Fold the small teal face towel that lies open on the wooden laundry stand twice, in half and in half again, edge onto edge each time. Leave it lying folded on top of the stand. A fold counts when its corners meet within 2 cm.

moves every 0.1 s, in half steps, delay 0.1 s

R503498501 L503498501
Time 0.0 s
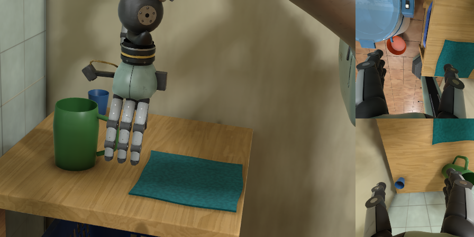C521 R479585610501600500483500401126t500425645i523574647m500574647r477574647e554503622 L485602484500600501518499598126t500576645i523426647m500426647r477426647e532511429

R506498498500498500500t500503500i500496500m500496500r500496500 L503498503500498500500t500496500i500504500m500504500r500504500
R509500495500496500500t500507500i500493500m500493500r500493500 L507498506500496500500t500493500i500507500m500507500r500507500
R515500488500492500500t500510500i500490500m500490500r500490500 L510500511500492500500t500490500i500510500m500510500r500510500
R523502481500486500500t500510500i500490500m500490500r500490500 L513502517500486500500t500489500i500510500m500510500r500510500
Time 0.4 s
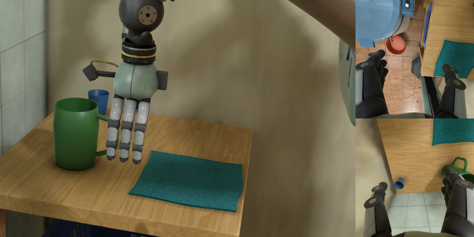C521 R480585609501600500485500401121t500429645i523568647m500568647r477568647e554503622 L486602485500600501516499599121t500571645i523432647m500432647r477432647e532511429

R529502474500482500500t500509499i500490499m500490499r500490499 L517502523500482500500t500491500i500511500m500511500r500511500
R535504468500478500500t500507499i500490499m500490499r500490499 L522502530500476500500t500492500i500511500m500511500r500511500
R541508461500472500500t500506500i500489500m500489500r500489500 L526504535501472502500t500494500i500511500m500511500r500511500
R547512455500468500500t500506500i500489500m500489500r500489500 L530506540501468502500t500494500i500511500m500511500r500511500
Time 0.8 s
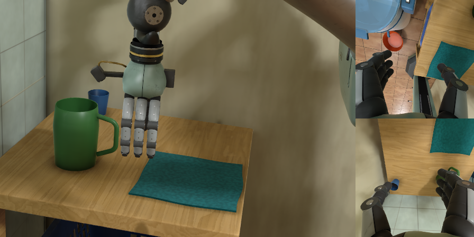C521 R486586603501600501500501400097t500440645i523555646m500555646r477555646e557501625 L489603491500600501501499600097t500560646i523445647m500445647r477445647e531511431

R550514450498464501500t500508500i500489500m500489500r500489500 L533508543500466500500t500493500i500511500m500511500r500511500
R552516451498464501500t500509500i500495500m500495500r500495500 L531510544500464500500t500492499i500504500m500504500r500504500
R550520451500464500500t500509500i500495500m500495500r500495500e508494504 L531512544500462500500t500491499i500504500m500504500r500504500
R550524451500464500500t500509500i500496500m500496500r500496500 L532514546500462500500t500491500i500504500m500504500r500504500
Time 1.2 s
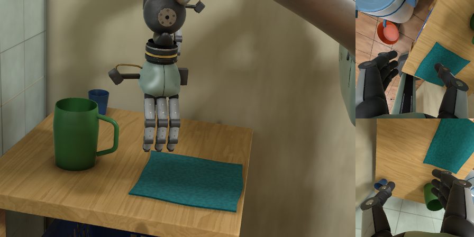C521 R495589594500600500523500403081t500446645i523545646m500545646r477545646e560500629 L495605499500600501478499598081t500554646i523455647m500455647r477455647e528512435

R548528450500464500500t500499500i500499500m500499500r500499500 L531516544500464500500t500501500i500501500m500501500r500501500
R548532452499464498500t500506500i500495500m500495500r500495500 L531518544500464500500t500494500i500505500m500505500r500505500
R545536455499464498500t500500499i500499500m500499500r500499500 L531520542500462500500t500500499i500501500m500501500r500501500e483506534
R542540459498464501500t500504499 L530522540500462500500t500496500i500501500m500501500r500501500
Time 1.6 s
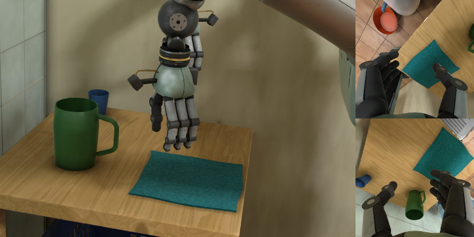C521 R507596582500600501551500414071t500452645i523541647m500541647r477541647e561500629 L502609510500600500449500586071t500548645i523459647m500459647r477459647e524514441

R541546461498462501500t500504500 L528524541501464502500t500496500
R537550463500464500500t500506500i500498500m500498500r500498500 L527528539501464502500t500492500i500504500m500504500r500504500
R534554466500464500500t500514499i500493500m500493500r500493500e476514481 L526532535500464500500t500483498i500509499m500509499r500509499
R531560469500464500500t500501500i500501500m500501500r500501500 L524538531500462500500t500499500i500499500m500499500r500499500
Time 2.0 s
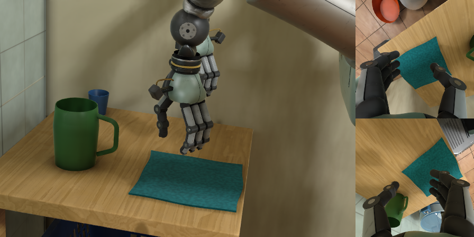C521 R515606574500600500573500431065t500457645i523540647m500540647r477540647e558502628 L508615518500600500428500569064t500542645i523461647m500461647r477461647e520517449

R525562476500464500500i500502500m500502500r500502500 L521540528500462500500i500497500m500497500r500497500
R520566480500464500500 L521544527500464500500
R517564483498464501500t500498500i500502500m500502500r500502500 L515544522501466502500
R515562488498468501500t500499500 L512542515501468502500
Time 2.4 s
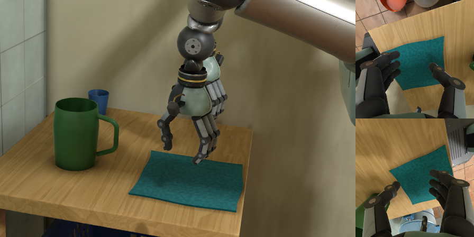C521 R520620568500600500589500454065t500458645i523540647m500540647r477540647e552507624 L512625525500600500411500547064t500542645i523460647m500460647r477460647e516523456

R510554492500472500500e477526485 L510538509502472499500
R506548493500476500500e479524484 L507536506502474499500
R503538497501480502500e483522489 L503530503500480500500
R502532499500484500500e486520492 L503524503500484500500
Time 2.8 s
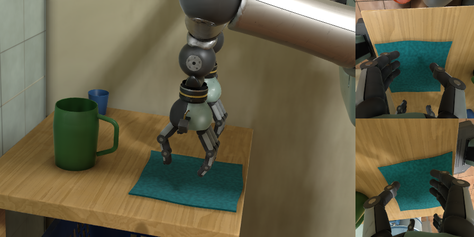C521 R521632567500600500596500472065t500458645i523541647m500541647r477541647e547513621 L514633527500600500404500527065t500542645i523460647m500460647r477460647e513530459

R503524501500488500500 L503518501501488502500
R502514499498492501500 L502510499501492502500
R502506499 L502504499500494500500
R502502499500498500500 L502502499
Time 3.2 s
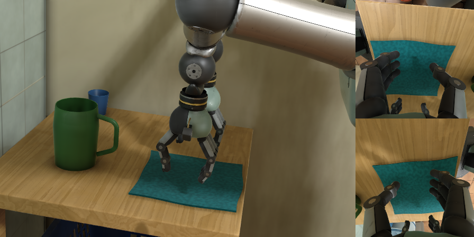C521 R522637567500600499598500481065t500458645i523541647m500541647r477541647e545516620 L514637527500600500402500519065t500542645i523460647m500460647r477460647e513533460

hold
L502498499
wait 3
R503496501 L504496499
hold
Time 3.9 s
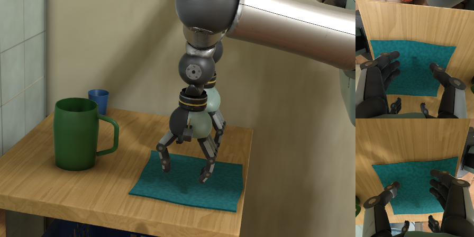C521 R522637567500600500598500481065t500458645i523541647m500541647r477541647e544517620 L514637527500600500402500518065t500542645i523460647m500460647r477460647e512533460

hold
hold
R502502499 L500502500
R498514501501498502500 L499514498
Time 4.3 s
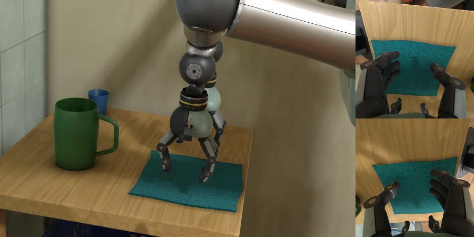C521 R522637567500600500598500481065t500458645i523541647m500541647r477541647e545516620 L514637527500600500402500518065t500542645i523460647m500460647r477460647e513533460

R496526501 L499526496
R496532501500498500500 L499532496500498500500
R496534501500498500500 L499536496
R498534501 L501534497
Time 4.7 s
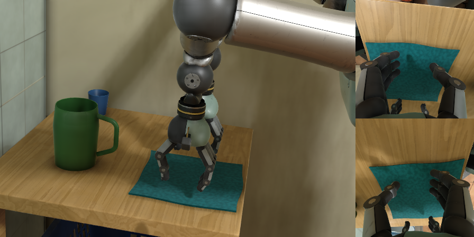C521 R521643567500600500598500483065t500458645i523541647m500541647r477541647e543520619 L513643526500600500402500517065t500542645i523460647m500460647r477460647e512536460

R500528500 L502526499
R502516499 L502516499
R502506499 L502508499
R503504501 L502504499
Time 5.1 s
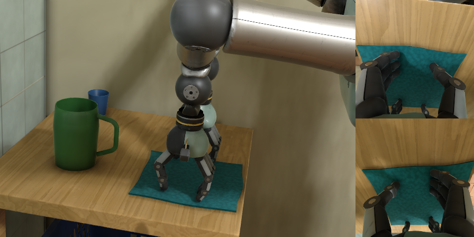C521 R520648567500600500599500483065t500458645i523541647m500541647r477541647e541524618 L513648526500600500402500518065t500542645i523460647m500460647r477460647e511540461

R503504501 L502502499
L500502500
R502502499 L500504500
hold
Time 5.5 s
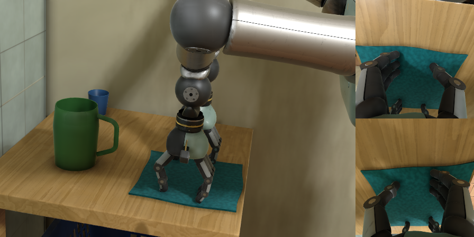C521 R521649567500600500599500483065t500458645i523541647m500541647r477541647e540525618 L513649526500600500402500517065t500542645i523460647m500460647r477459647e511541461

R500500500500498500500
R500500500
Li500499500r500499500
Lm500499500
R502502499
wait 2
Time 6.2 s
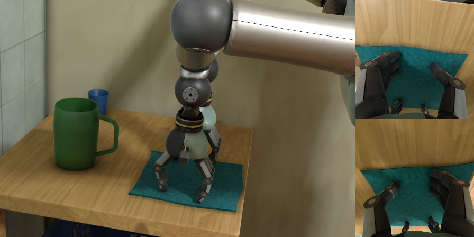C521 R520649567500600500599500484066t500458645i523541647m500541646r477541646e540525618 L513649526500600500402500517066t500542645i523459647m500459647r477459646e511541461

Lt500501500
R503502501
hold
Lt500502500
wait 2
Rt500502500i500498500m500498500r500498500 Lt500499500i500502500m500502500r500502500
R502504499t500506500i500494500m500494500r500494500 L502504499t500495500i500506500m500506500r500506500
Rt500509500i500491500m500491500r500491500 Lt500491500i500509500m500509500r500509500
R500502500t500512500i500488500m500488500r500488500 L502502499t500488500i500512500m500512500r500512500
Rt500512500i500488500m500488500r500488500 Lt500488500i500512500m500512500r500512500
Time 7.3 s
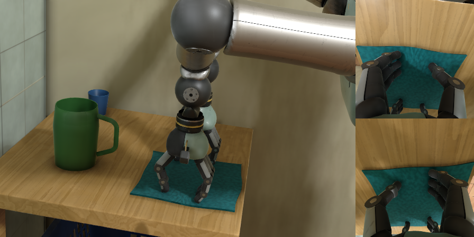C521 R521649567500600500599500484056t500462645i523536647m500536646r477536647e540526618 L513649526500600500402500517057t500538645i523464647m500464647r477464646e511541461

Rt500512500i500488500m500488500r500488500 Lt500488500i500512500m500512500r500512500
Rt500512500i500488500m500488500r500488500 Lt500488500i500512500m500512500r500512500
Rt500507498i500497499m500497499r500497499 Lt500493498i500503499m500503499r500503499
Rt500517494i500492498m500492498r500492498 Lt500483495i500508498m500509498r500508498
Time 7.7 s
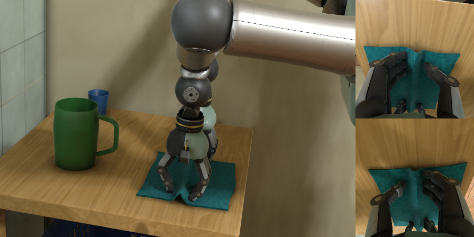C521 R520649567500600500599500484031t500474645i523523647m500523646r477523647e540526618 L513649526500600500402500517032t500526645i523477647m500477647r477477646e511541461

Rt500526489i500487496m500488496r500487496 L502502499t500475490i500513496m500513496r500513497
R503502501t500524490m500487497r500486497 Lt500476490i500514496m500514496r500513497
Ri500489497m500490498r500489497 Lt500482492i500511497m500511497r500511497
Rt500507498i500495499r500494499 Lt500493498i500506499m500506499r500505499
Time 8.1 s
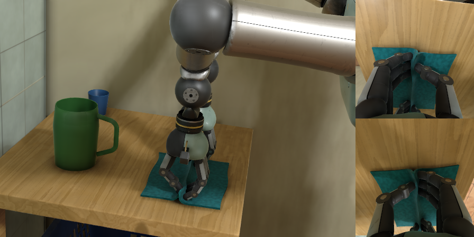C521 R520649567500600500599500484004t500493638i523512643m500515644r477512643e540526618 L513649526500600500402500517003t500507639i523489643m500486644r477488643e511541461

Rt500502501i500499501m500496500r500498501 Lt500499501i500501501m500504500r500501501
Rt500498503i500502502m500498501r500500502 Lt500502502i500498502m500503500r500499501
Rt500496503i500503502m500499501r500501501 Lt500495502m500499502r500499501
Rt500495503 Lt500490498
Rr500502501
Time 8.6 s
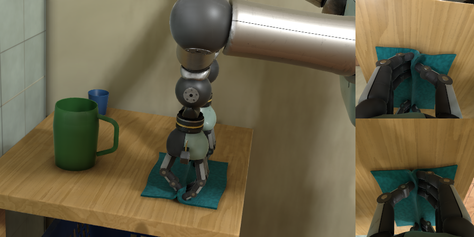C521 R520649567500600500599500484006t500491641i523511645m500514645r477511645e540526618 L513649526500600500402500517004t500508641i523490644m500486645r477488644e511541461

Rt500496502i500502501m500500501
hold
Rt500497501m500501501r500502501
Ri500502501
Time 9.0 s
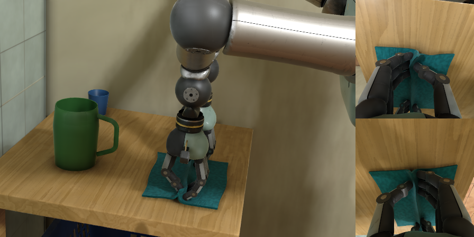C521 R521649567500600500599500484010t500486643i523512645m500514646r477513646e540526618 L513649526500600500402500517003t500505642i523488645m500484646r477486645e511541461

Rt500498501
Rt500498501
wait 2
Rt500510499
Rt500517494
Rm500500501
hold
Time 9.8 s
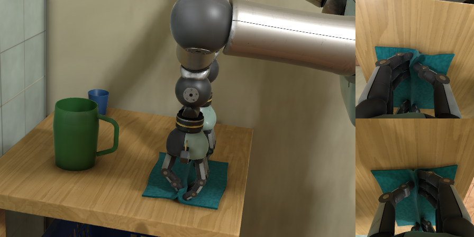C521 R520649567500600500599500484004t500493643i523513646m500515646r477513646e540526618 L513649526500600500402500517003t500505642i523488645m500484646r477486645e511541461

hold
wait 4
R503488501e502506510 L500488500
R503472501501502502500e507502519 L497472503
R498452507501508504500e515486522 L489450510500506504500
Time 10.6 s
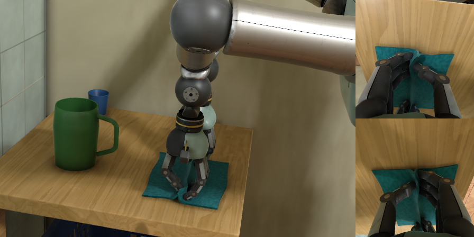C521 R520649567500600500599500484004t500495642i523514646m500516647r477514646e540526619 L513649526500600500402500517003t500505642i523488645m500484647r477486645e511541461

R494436513502512506500 L478436517500512506500
R491432516501516508500 L466434523501516508500
R488438519502520510500 L459438528502520510500
R485446523503524509500 L454446532502522510500
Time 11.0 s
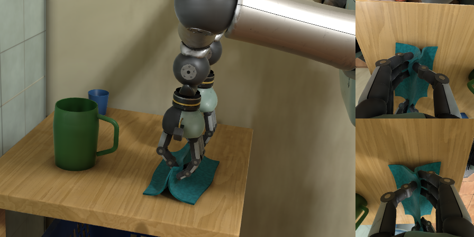C521 R519636570496600501597504475003t500497641i523514646m500518648r477515647e545520624 L508636529496600501403496525004t500503641i523488645m500482647r477486645e512533462

R485450523503526509500 L451450535503524509500
R485456523506524511500 L449456536504524511500
R482458521506524511500 L449458536504524511500
R484464519506524511500e511476494 L455464534506524511500
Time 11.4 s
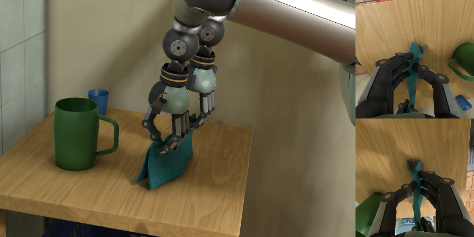C521 R515626575489599505590512459003t500497641i523514646m500518648r477515647e550514627 L497626537489599504410488541004t500503641i523489645m500482648r477486645e514526465

R487470516505520509500 L462470529505520509500e505482513
R491478510505514507500 L472478521505514507500
R493486505501510504500 L483486513502510506500
R499494503 L494494507
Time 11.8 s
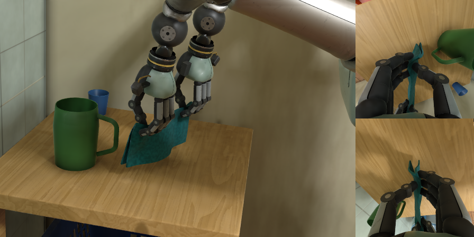C521 R512619578484598511582519447003t500498641i523514646m500519648r477515647e552509626 L489619543484598510417481553004t500503641i523489645m500482648r477486645e515522468

L499496503
hold
hold
hold
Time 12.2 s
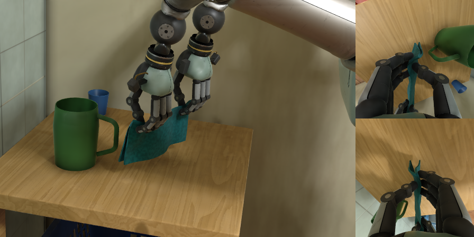C521 R511619579484598511581520445003t500498641i523514646m500519648r477515647e552509627 L487618544483598510419480555004t500503641i523489645m500482648r477486645e515522469

hold
hold
hold
hold
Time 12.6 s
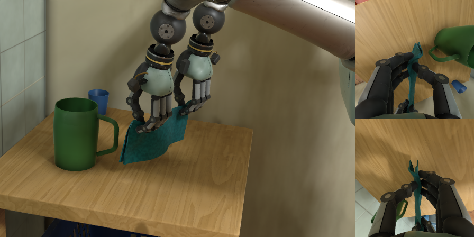C521 R511619579484598511581520445003t500498641i523514646m500519648r477515647e552509627 L487618544483598510419480555004t500503641i523489645m500482648r477486645e515522469

hold
hold
hold
hold
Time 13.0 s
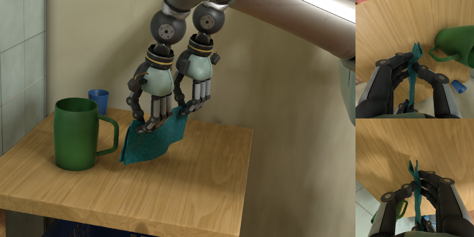C521 R511619579484598511581520445003t500498641i523514646m500519648r477515647e552509627 L487618544483598510419480555004t500503641i523489645m500482648r477486645e515522469

hold
hold
hold
hold
